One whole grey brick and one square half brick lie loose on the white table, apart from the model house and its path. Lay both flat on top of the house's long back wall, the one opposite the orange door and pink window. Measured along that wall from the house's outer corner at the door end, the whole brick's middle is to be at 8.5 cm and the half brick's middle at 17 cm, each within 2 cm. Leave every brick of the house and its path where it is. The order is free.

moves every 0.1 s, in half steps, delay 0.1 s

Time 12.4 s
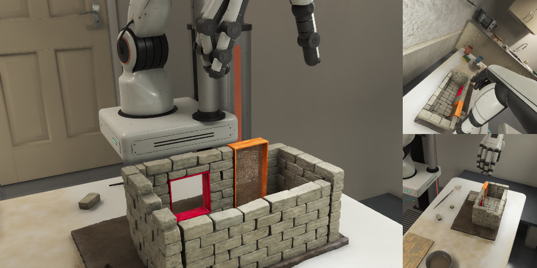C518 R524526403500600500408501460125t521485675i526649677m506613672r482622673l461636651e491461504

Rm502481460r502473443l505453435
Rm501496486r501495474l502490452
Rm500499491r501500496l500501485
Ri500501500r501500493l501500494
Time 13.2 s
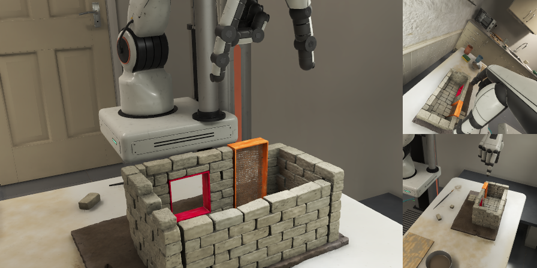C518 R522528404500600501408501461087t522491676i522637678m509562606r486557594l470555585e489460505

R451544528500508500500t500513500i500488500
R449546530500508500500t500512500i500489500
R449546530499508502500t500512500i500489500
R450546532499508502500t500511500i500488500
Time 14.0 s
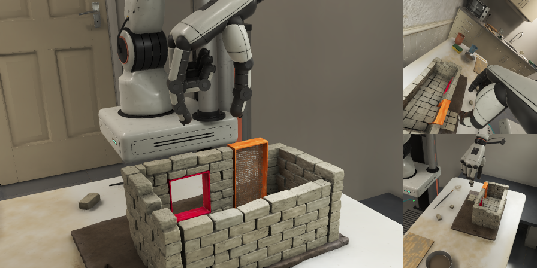C518 R502548416501600500404501471040t522522677i522606678m509561606r486557594l470555585e479453515

R451544528499508502500t500499500
R451546530502508501500t500507499i500489498m500500498r500500498l500500498
R451546530500506500500t499502500i499498500m500501500r500500499l500500499
R448546532500506500500t500504500l500500501
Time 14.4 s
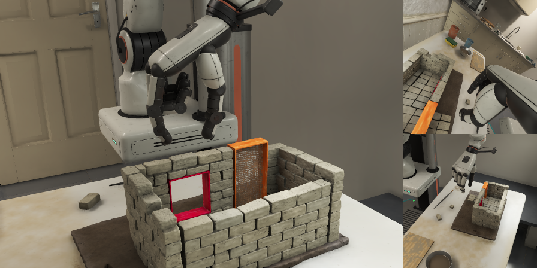C518 R491559422501600500403501477029t522529676i522598678m509561605r486557594l470555584e476451517

R451546530t500505499i500497499m500500501l500500501
R453546529t500502500i500501500
R455550527
R463550523499500502500
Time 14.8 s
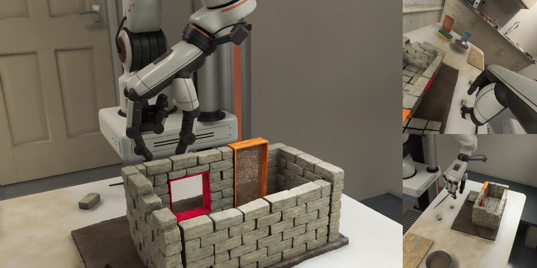C518 R480570429501600500402501479022t521535676i522596677m509562605r486557593l469555584e473450519

R475546516
R485540510
R492526506
hold
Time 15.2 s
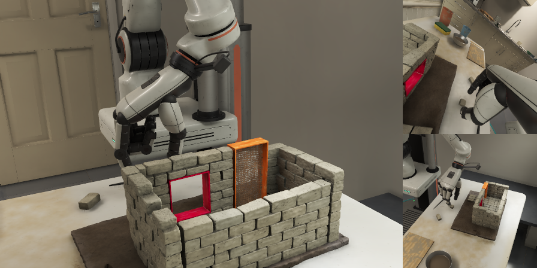C518 R475581433500600500402500479025t521534676i522599678m509562605r486557593l469555584e473451517

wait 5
R498498501
hold
hold
R499502502i499499500
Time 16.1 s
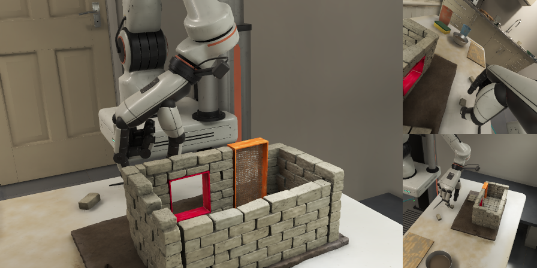C518 R474582433500600500402500479025t521534676i522599678m509562605r486557593l469555584e473451517

R499512502500498500500t500504500i499495500
R498524499500496500500i500494500
R498526499t500504500i500494500
R499522502t500504500i500494500
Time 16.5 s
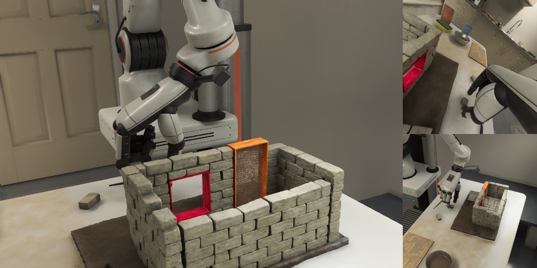C518 R474585433500600500403500478019t521537676i522594678m509561605r486557593l469555584e474452515

R499514502i500494500
R499508502t500504500i501493500
Rt500504500i501493500
Rt500504500i501493500
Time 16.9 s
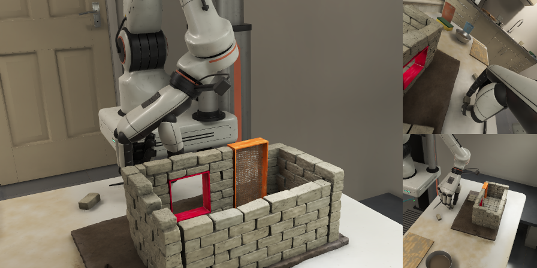C518 R474589433500600500403500478011t522542676i522586679m509561605r486557593l469555584e475453513

Rt500504500i501493500
Rt500501500i500497499
Rt500510497i501490496m500500498r500500498l501500498
Rt502519494i503482492m500500495r500500496l501501496
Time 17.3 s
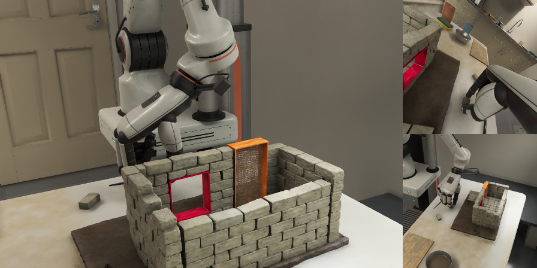C518 R474588433500600500403500478006t522543677i523581678m509562605r486557593l470556584e475452513

R498496501500498500500t502525492i504476491r500500496
R498480499i504477491m500500495r500500496l501501496
R501462498500494500500i504476491m500500496r500500496l501501497
R506448491500484500500t502524492m500500496r500501496l501501497
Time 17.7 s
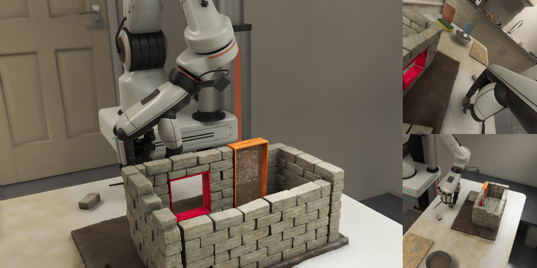C518 R474586433500600500403500476005t522545676i523580678m509562599r486557588l470557579e474452514

R510442484500474500500m500500496r500501496l500501497
R515442475500468500500m500500496r500501496l500501497
R519444466500464500500m500500496r500501496l500501497
R523448461500464500500m500500496l500501497
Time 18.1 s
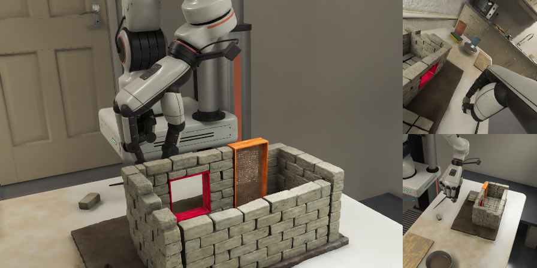C518 R477573428500600500410500456005t521545676i523580678m509562594r486558583l470558575e471449522

R522452463500464500500m500501496r499502498
R523450461498462499500
R523452461498462499500
R523454461499464498500m500501499r500502499
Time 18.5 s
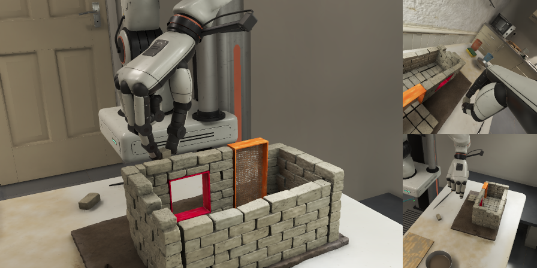C518 R482563419499600501426500433005t521545676i523580678m509563590r486560580l469559573e468448527

R525452461499464498500
R525450459498462499500
R526454457500462500500
R526462455499464498500
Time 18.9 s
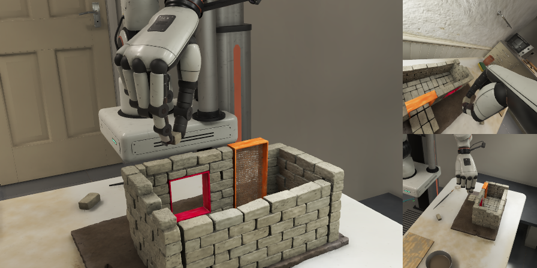C518 R488552409499600501448500414006t521545676i523580678m509564589r486561580l469559573e467447529

R527472451499464498500
R530482450499464498500
R533490447499462498500
R533500445499462498500
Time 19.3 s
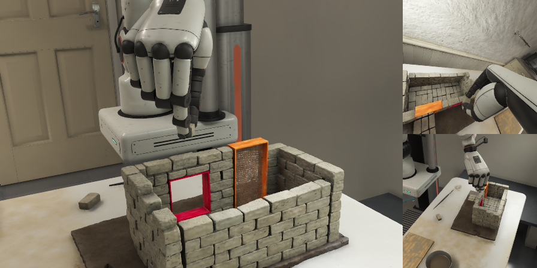C518 R495547398499600501474501403006t521545676i523580678m509564589r486561580l469559573e467448525

R533506445499462498500
R533512447499464498500
R531514446497464497500
R533520445497462497500
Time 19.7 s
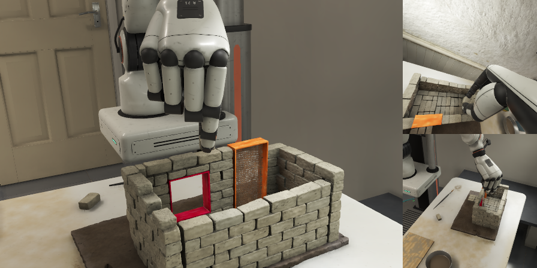C518 R502549386499600501503501400006t521545676i523581678m509564589r486561580l469559573e470451514

R533522445499462496500
R530526450499464496500
R526526457499468496500
R520526470499474496500
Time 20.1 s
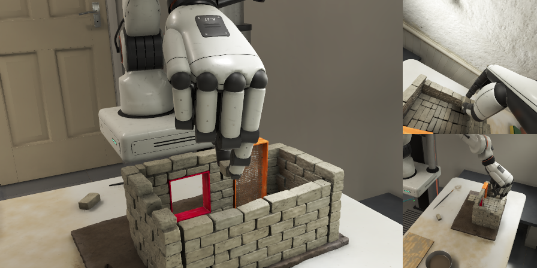C518 R509554374498600501531502405006t521545676i523581678m509564589r486561580l469559573e472458501

R514524479499480498500
R507516489499490498500
hold
hold
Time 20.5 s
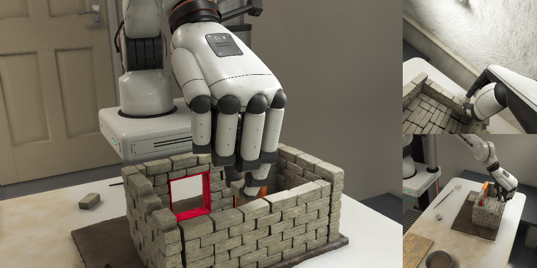C518 R512558369499600501543501410006t521545676i523581678m509564589r486561580l469559573e472462493

R501500502499500498500
hold
hold
R497510503
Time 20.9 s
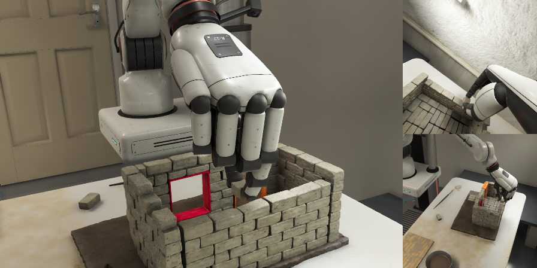C518 R512558369500600500543500410006t521545676i523581678m509564589r486561580l469559573e472462494

R497522503
R499524504
R499518502
R499510502
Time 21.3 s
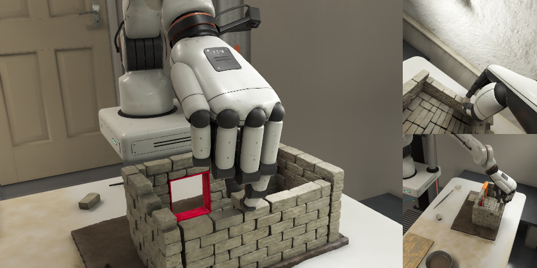C518 R512562370500600500543500410006t521545676i523581678m509564589r486561580l469559573e472463493

R499508502
hold
hold
R499502504t502518495i503482493
R499500504t501506498i501494498
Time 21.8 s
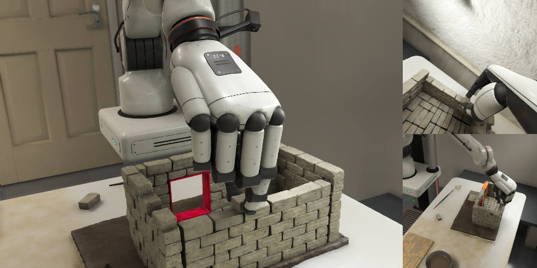C518 R512563369500600500543500410006t521545676i523581678m509564589r486561580l469559573e472463492

R499500502t500499500i500501500
Rt500499500i500501500
Rt500499500i500502500
Rt500498500i499502500
Rt500495500i499507500m500499502r500499502l500499502
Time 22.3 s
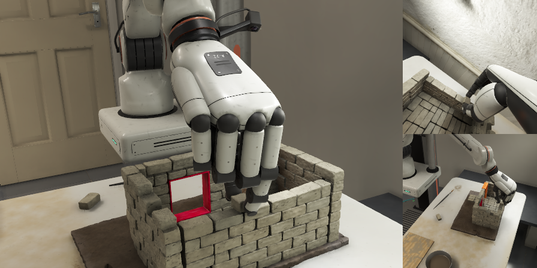C518 R512563370500600500543500410010t521542676i523583678m509564589r486561580l469559573e472463492

R499496502t500489500i499515499m500501505r500500505l500499504
R498484501m500500507r500497508l500498504
R497466503t500496500i499508500m500498511r500499504l502496505
R486450513500494500500t500501500r500496506l501497505
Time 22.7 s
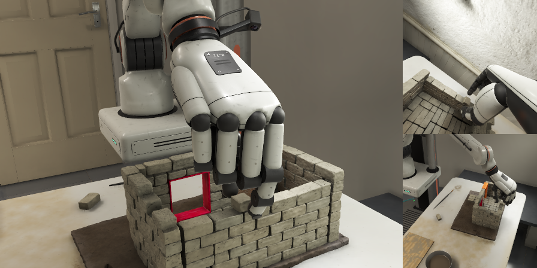C518 R512562370500600500543500410026t521533676i522596677m509564594r486560585l469558576e472463493

R473440524500488500500m499500503r500498505l501499504
R452446541500482500500m499500503
R435460559502478501500r500500503l501500502
R422476568502478501500m500500503r500501502l500500502
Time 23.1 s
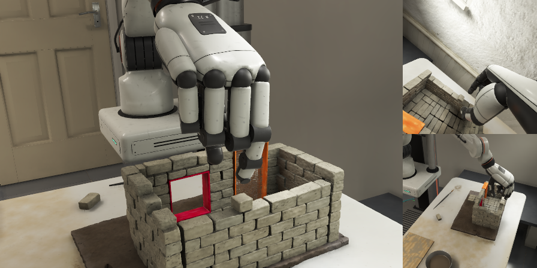C518 R506551375500600499550499413025t521534676i521599678m509562602r486557592l470555582e469458499

R419486570502478499500m500500502l500500502
R419492570504478499500l500501502
R419496570504478501500
R419504571504476501500
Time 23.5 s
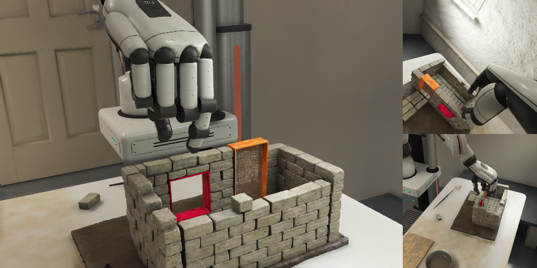C518 R487547391500600499565499424025t521534676i521599678m509561605r486557594l470555585e461451514

R421514570504476499500
R425530565504478499500
R430546562504478501500
R432558562504476501500
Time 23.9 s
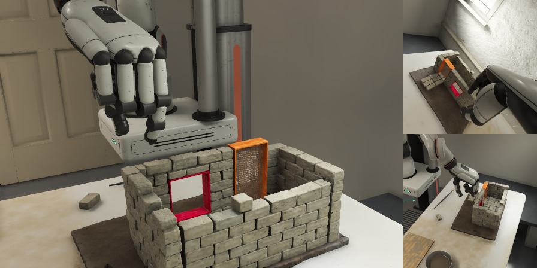C518 R473550404501600498576499435025t521534676i521599678m509561605r486557594l470556585e457450518

R434562561504476501500
R435562557504478501500
R435562557504478501500
R440564554504478501500
